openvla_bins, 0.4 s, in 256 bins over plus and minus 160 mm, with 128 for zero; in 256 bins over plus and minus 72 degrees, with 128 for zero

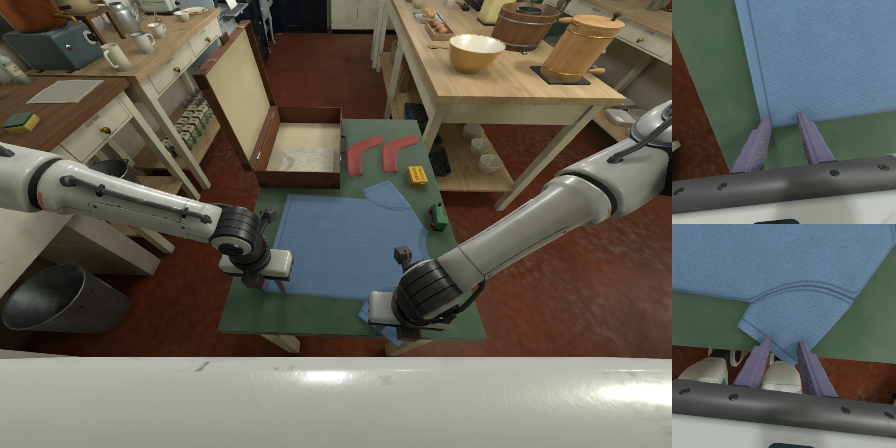R 123 233 507, 0 57 82, 100 7 -5, 42. L -154 159 560, 0 57 82, 100 7 -5, 42. Base. Head 0 55. Camera 564, 0 -57 -82

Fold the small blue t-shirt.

128 128 128 128 128 129 71 128 128 128 128 128 128 72 128 128 128 128 128
